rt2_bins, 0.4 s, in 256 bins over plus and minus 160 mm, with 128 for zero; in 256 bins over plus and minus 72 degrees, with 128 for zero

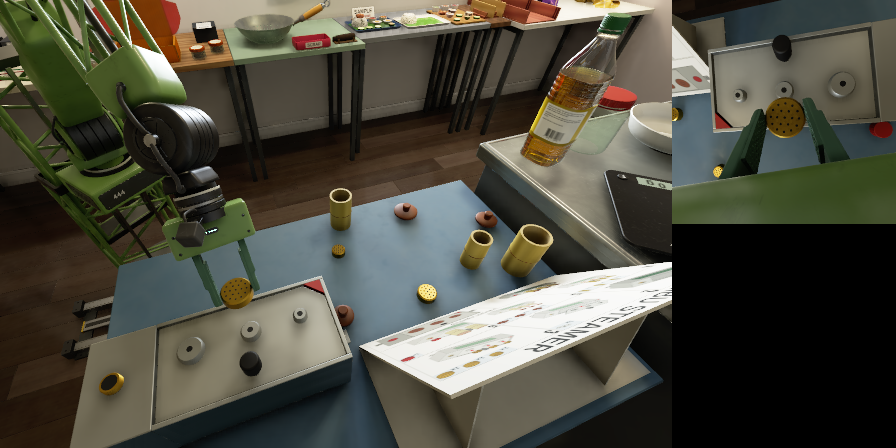R 876 -192 1087, 46 -27 -85, -51 -86 0, 47. Base. Camera 1141 -322 1508, -37 58 -72, 85 53 -1

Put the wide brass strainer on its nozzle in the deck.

0 115 64 134 129 128 119 162 128 128 128
